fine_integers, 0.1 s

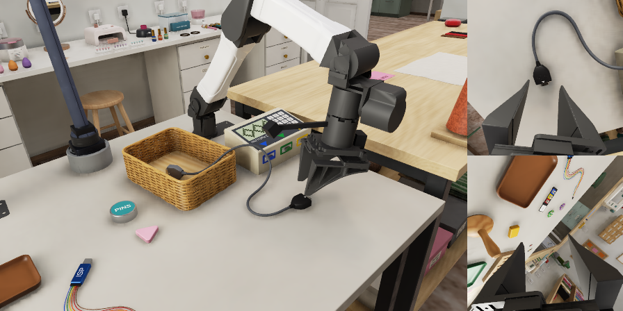R 291 -324 126, 78 16 -61, 28 78 56, 75. L 453 272 46, -3 -16 -99, -83 55 -6, 52. Camera 844 -187 448, -70 52 -49, 61 79 -4
29090,-32421,12563,6473,21871,5294,7500,45276,27248,4590,14249,-26797,1890,5209

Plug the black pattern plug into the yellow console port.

29089,-32419,12559,6473,21872,5295,7500,45379,27628,4603,8703,-29336,2220,5154
